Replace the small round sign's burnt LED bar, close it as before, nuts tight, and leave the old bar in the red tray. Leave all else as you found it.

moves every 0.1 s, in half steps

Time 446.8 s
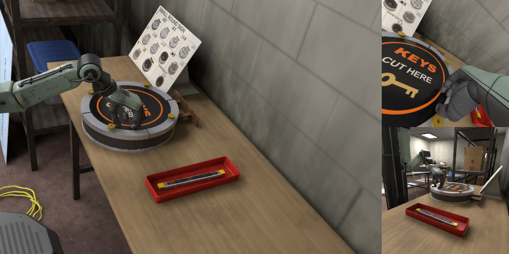C535 R468699523499600500596501527031t523533648i531583650m509583650r487548580e361671493

R513500441t496498500
R482500466
R455500496
R438500516
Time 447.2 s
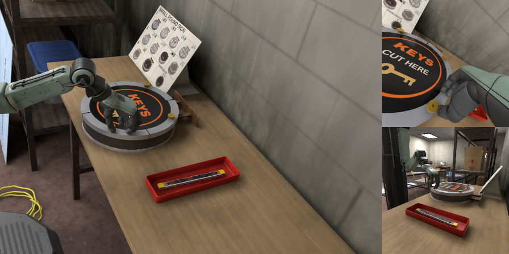C535 R463699517500600500596500527032t518531648i531583650m509583650r487548580e357671492

R437498522
R459500518
Rt503500500
Rt501500500
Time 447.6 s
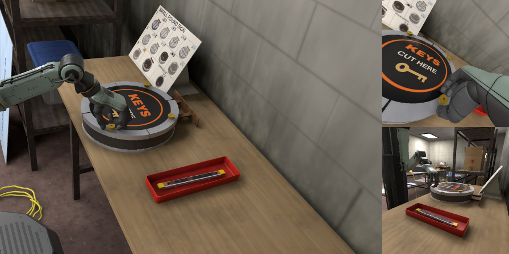C535 R456699520500600500596500527033t519530649i531582650m509583650r487548580e349670490

hold
R502500501
R511500519
R523500537
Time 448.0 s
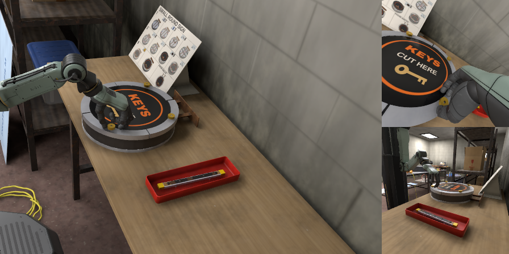C535 R458699523500600500596500527035t520528649i531582650m509583650r487548580e350670490

R536500536
R545500523t499503500
R546500497t498506499
R542500470t497506499
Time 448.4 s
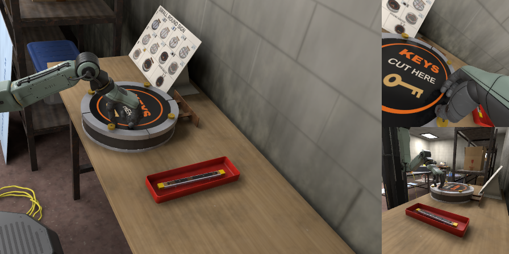C535 R466699526499600500596501527033t523530649i531583650m509583650r487548580e359671492

R530500448t495504499
R513500438t495501500
R482498462t499499500
R456498494t501498500
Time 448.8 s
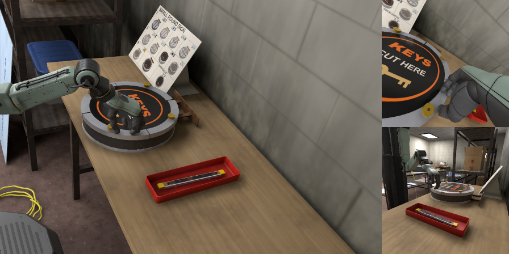C535 R466699516500600500596500527032t518532648i531583650m509583650r487548580e360671493

R447500518
R455500528
R477502538t504498501
R499500545t507500501
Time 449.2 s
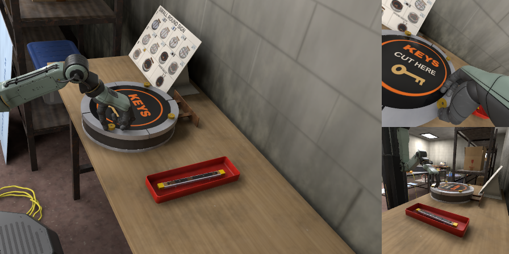C535 R459699522500600500596500527039t515524649i531582650m509583650r487548580e352670491

R524500540t508504500
R543500526t506508499
R548500501t502510499
R542500473t499508499
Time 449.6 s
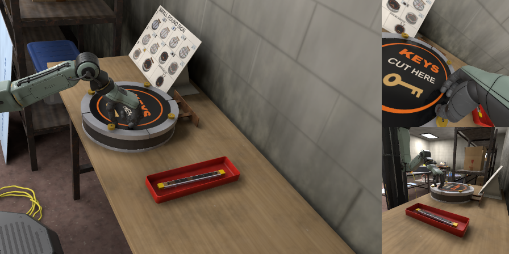C535 R466699525500600500596500527032t524532649i531583650m509583650r487548580e359671492

R529498450t497502500
R513498441t497499500
R483498464t497497500
R455500496
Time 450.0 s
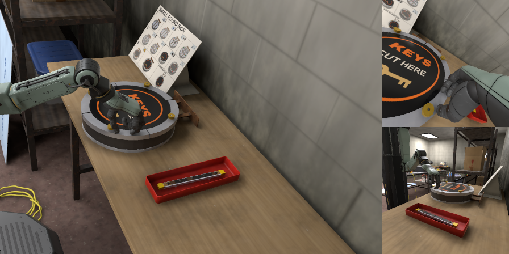C535 R466699516500600500596500527032t520531649i531583650m509583650r487548580e360671493

R447502518
R458500527
R476500539t505499501
R499500545t506501501
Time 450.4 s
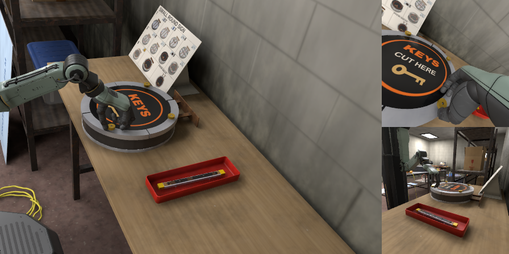C535 R458699522500600500596500527038t516525649i531582650m509583650r487548580e352670491

R524500540t507504500
R543500526t505507499
R549500499t502509499
R545500472t499508499
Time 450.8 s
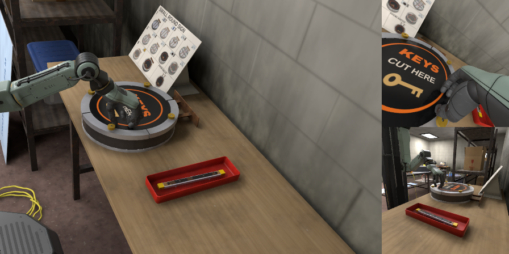C535 R466699525500600500596500527032t524531649i531583650m509583650r487548580e359671492

R531498451t497504499
R513498441t497500500
R483498464t498497500
R455500496t498497500
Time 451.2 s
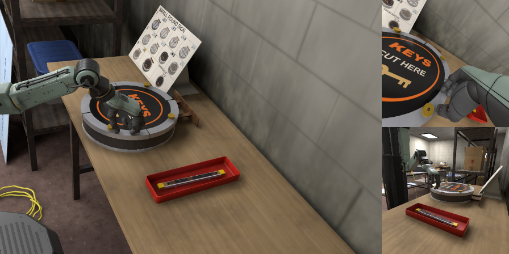C535 R466699516500600500596500527032t520532648i531583650m509583650r487548580e360671493

R447502518t499498500
R458500527
R477500538t504498501
R498500547t507500501
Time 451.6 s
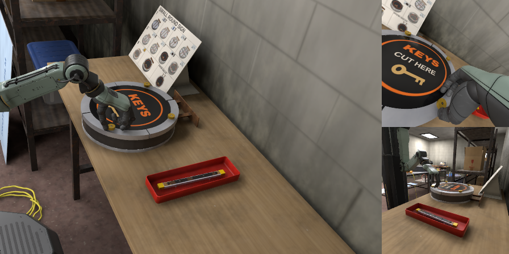C535 R459699522500600500596500527039t515525649i531582650m509583650r487548580e352670491

R523500542t508504500
R543500526t506507499
R549500499t502509499
R542500473t499506499
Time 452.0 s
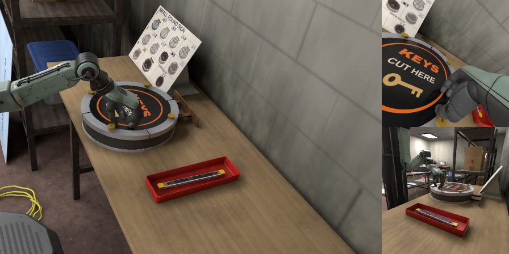C535 R465700526500600500596501527033t524530649i531583650m509583650r487548580e359671492

R529498450t497503500
R513498441t497500500
R483498464t498498500
R455500496
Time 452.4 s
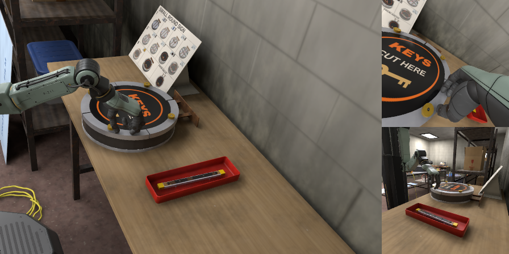C535 R466699516500600500596500527032t520532648i531583650m509583650r487548580e360671493

R438502516t499498500
R437500522
R457502517t504497501
hold
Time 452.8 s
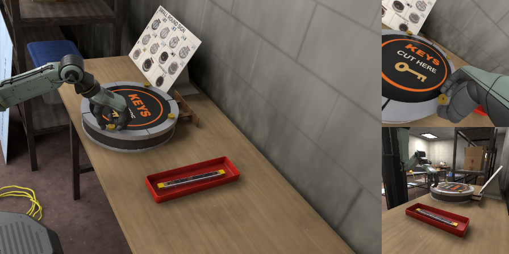C535 R456699520500600500596500527033t519530649i531582650m509583650r487548580e348670490

hold
hold
Rt500502500i500497500m500499500
Rt500505500i500494500m500495500
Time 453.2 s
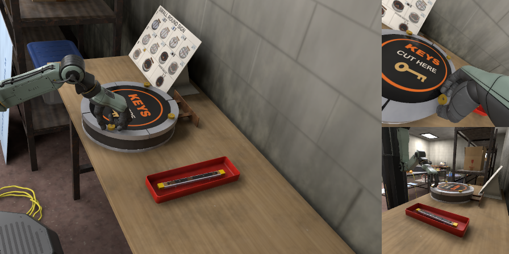C535 R456699519500600500596500527031t520531649i531581650m509582650r487548580e349670490

Rt500505500i500494500
Rt500505500i500493500m500495500
Rt500504500i500493500m500495500
Rt500499500i500498499m500495500
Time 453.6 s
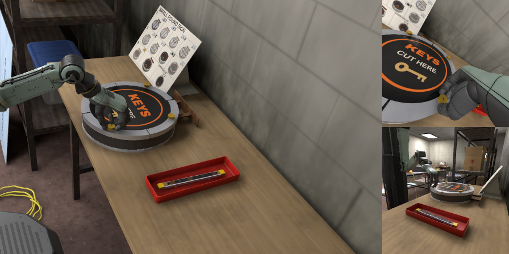C535 R456699520500600500596500527020t520535649i532574651m509575650r487548580e349670490

Rm500495500
Rt500505499i499495499m500499500
Rt500512497i498491498m499496498r500501498
Rt501518495i498489497m499494496r500500496
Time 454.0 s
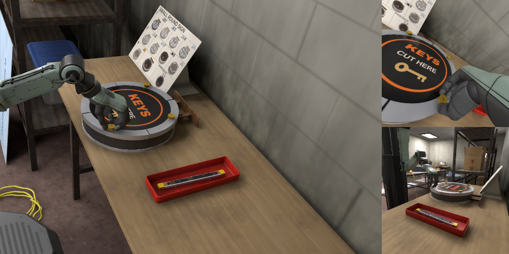C535 R456699520500600500596500527019t520535649i531573650m508574650r487548579e349670490

R500500500500502500500t501515496m499494497
R500500500500514500500m500495498r500500497
R499498502500530500500r500500497
R499500502500544500500t502516496i498490497r500500497
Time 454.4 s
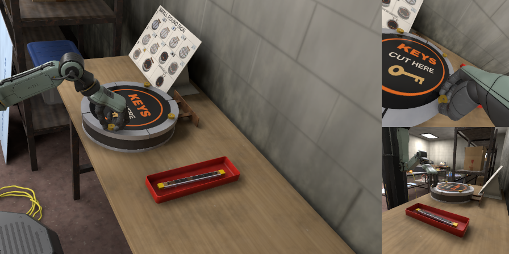C535 R456699520500600500599500516017t518537648i531573650m508573649r487548574e348670490

R500500500500554500500t503517495i498489497m500494498r500501497
R500500500500558500500t505519494i498489496m500493497r500501497
R502500501500562500500t506520494i497488496r500501497
R502500501500564500500i497488496m499492497r500501497
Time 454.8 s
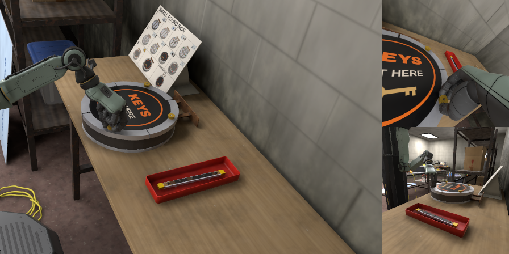C535 R456700520500600501594500467015t516537648i531571650m508573649r487550570e352670489

R502500501499568502500
R502500501499570502500r500501498
R500500500499570502500
R500500500499556502500t509520494r500501499
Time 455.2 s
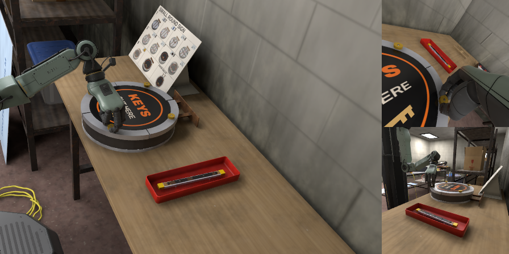C535 R456700520501600501570500429015t515538648i531570650m507573649r487551568e363671494

R500500500499528502500
hold
R498498499500502500500t511520494m500491496
hold
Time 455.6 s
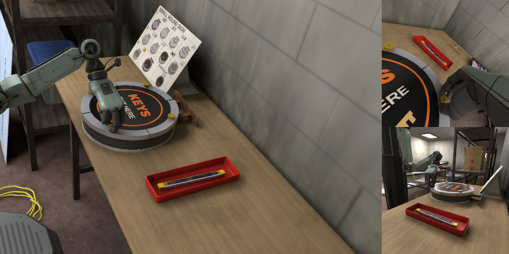C535 R456699520501600500561500420015t515538648i531570650m508574650r487551567e366670497

hold
Rt507511497i498494498m500495498
R499500497t500501500i500499500m500499500
Rt500499500i500501500m500501500
hold
R498500499t501500500i499501500m500501500
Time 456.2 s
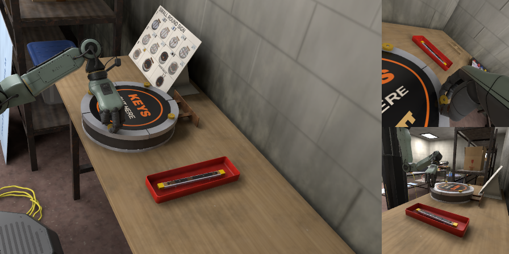C535 R456699520500600500560500420019t514535648i532573650m508575650r487551567e366670497

Rt501500500i500501500m500501500
Rt501496500i500504500m500504500
Rt503492500i500511499m500508500r500498505
Rt504489500i499515499m500510500r500497508
Rt503489500i499513499m500511500r500498509
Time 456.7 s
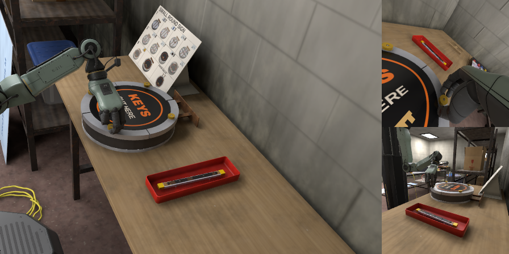C535 R456699520500600500560500420037t517528648i532584650m508583650r487549572e366670497

Rt502490500i499510500m500511500r500499507
Rt501492500i500508500m500509500r500500504
Rr500500502
hold
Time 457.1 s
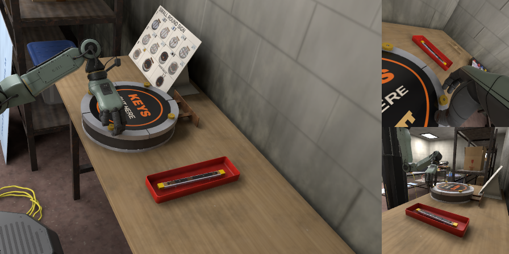C535 R456699520500600500560500420059t519517648i531595649m508595650r487548579e366670497

Rr500500501
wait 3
R500494500
R500484500
R500466500500494500500
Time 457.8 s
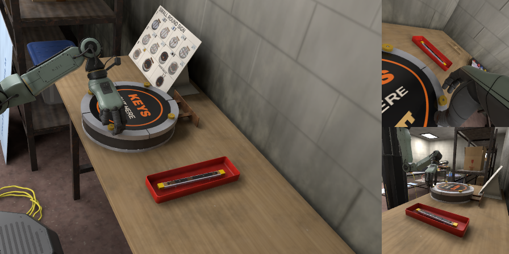C535 R456699520500600500560500420061t519516648i531596649m508596650r487548580e367670497

R500446500500478500500
R500432500500464500500
R500424500500452500500
R500420500500446500500
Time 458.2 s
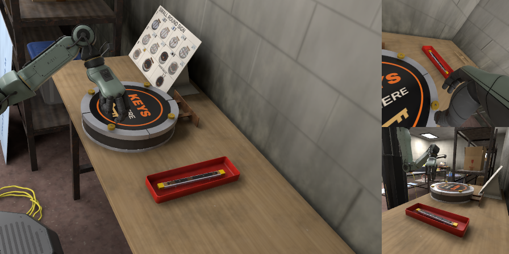C535 R456684520501600500578500438061t519516648i531596649m508596650r487548580e367670497

R500424500500448500500
R500436500500456500500
R501454498500468500500
R501472498500482500500
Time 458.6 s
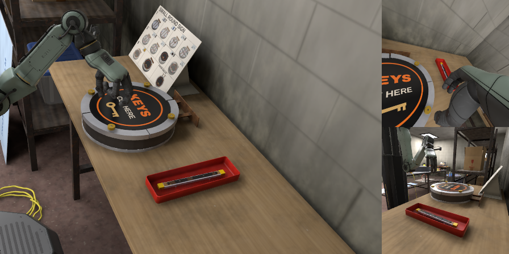C535 R456670520501600500594500467061t519516648i531596649m508596650r487548580e369670497

hold
R500498500499498502500
hold
hold
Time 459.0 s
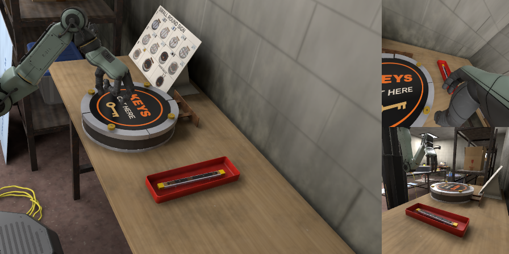C535 R456668520500600500596500471061t519516648i531596649m508596650r487548580e370670497

hold
hold
hold
hold
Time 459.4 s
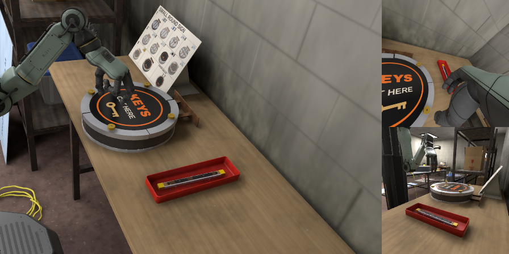C535 R456668520500600500596500471061t519516648i531596649m508596650r487548580e370670497

hold
hold
hold
hold
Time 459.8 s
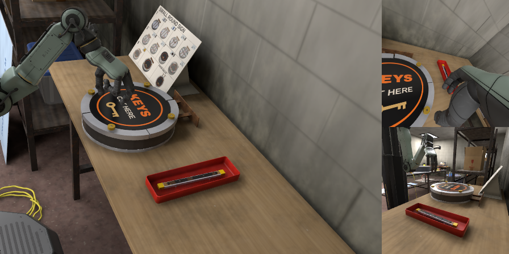C535 R456668520500600500596500471061t519516648i531596649m508596650r487548580e370670497

done
